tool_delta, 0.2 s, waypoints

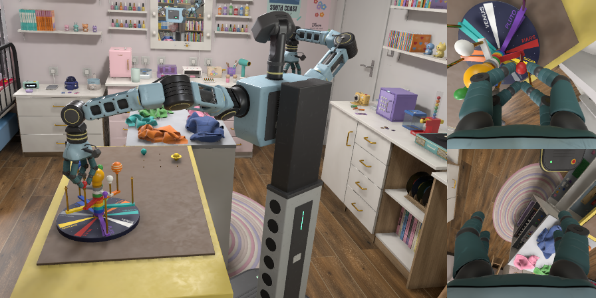R 351 394 2088, 0 100 0, -76 0 -65, 112, tips 19 -66 131, 19 66 131, -19 66 131, -19 -66 131. L -419 580 1175, 0 100 0, -52 -1 -86, 13, tips 19 14 131, 19 -15 130, -19 -7 131, -19 5 131. Base. Camera 766, 2 36 93, 100 -5 0

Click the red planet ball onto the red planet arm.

R500500500500500500500i500500500m500500500 L500500512501500501488t500468480i500545464m500542461r500458460 B500500500
